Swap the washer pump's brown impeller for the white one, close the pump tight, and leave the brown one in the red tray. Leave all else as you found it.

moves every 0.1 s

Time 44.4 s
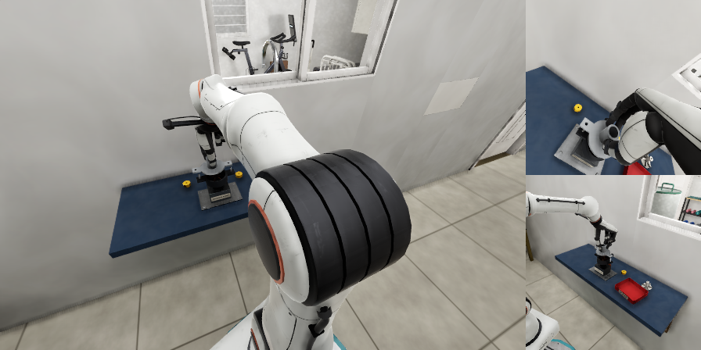C539 R451602400500600500463500593027t521543676i534591678m509591678r486558583l470558575e511532277

R468478487r499501497l500501497
R458484483
R454493482r499502498l500501498
R453504482
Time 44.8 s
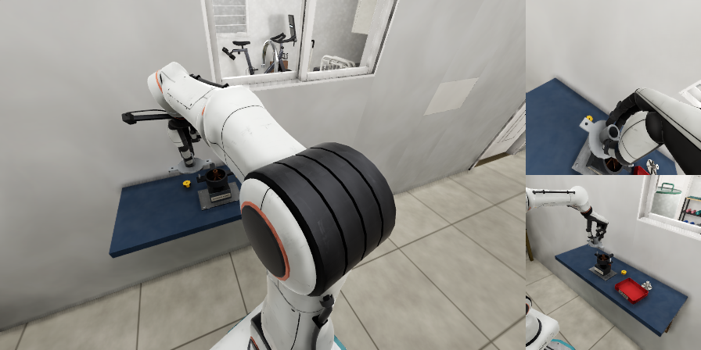C539 R433597393501600500464500593027t521543676i534591678m509591678r486559581l469559573e510532279

R457516483
R462527485r500502499
R468537487
R477544490
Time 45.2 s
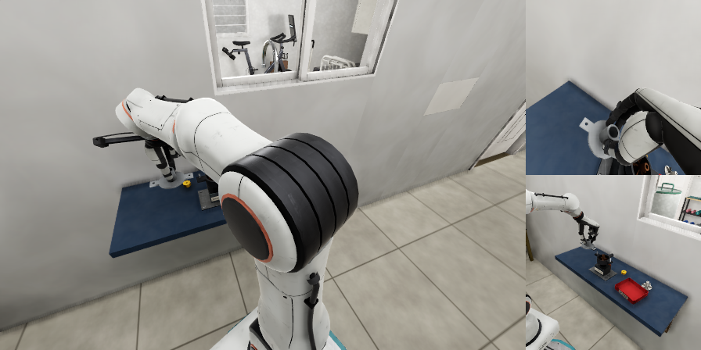C539 R417611387501600500464501593027t521543676i534591678m509591678r486561580l469559572e505533284

R484547493
R490550495
R495548497
R498543498
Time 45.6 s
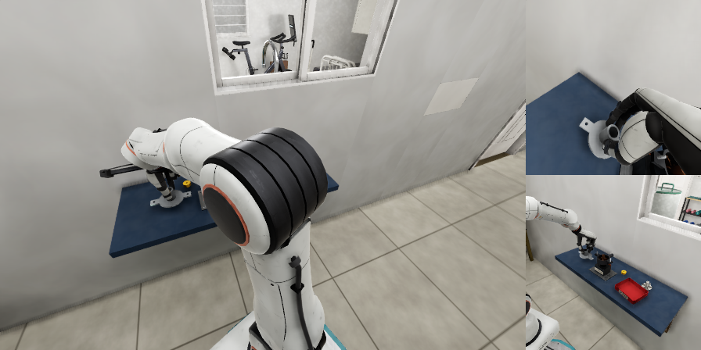C539 R412632385501600500464501593027t521543676i534591678m509591678r486561580l469559572e500533288

R500534499
R501523499
R502512500
R502505500
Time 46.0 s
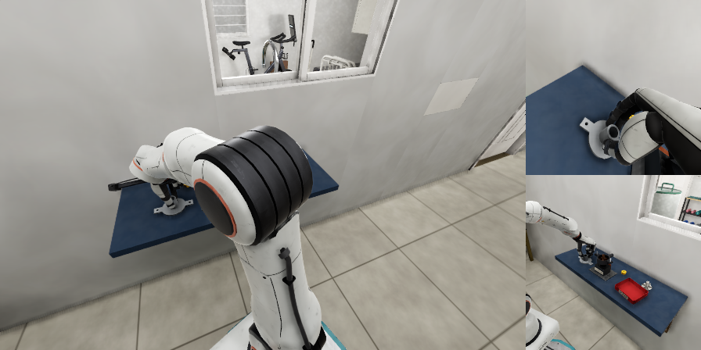C539 R412641385501600500464500593027t521543676i534591678m509591678r486561580l469559572e497534291

hold
R501499499
hold
R501499500500499500500t500510497i499494498m500495498
Rt500501500i500499500m500499500
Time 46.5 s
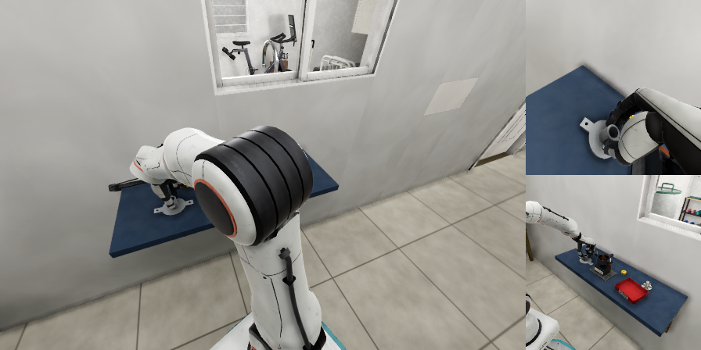C539 R412641385500600500463500593027t521543676i534591678m509591678r486561580l469559572e497534291

R501498500t500499500i500501500m500501500
Rt500499500i500502500m500502500
Rt500499500i500502500m500502500
Rt500498500i500503500m500503500
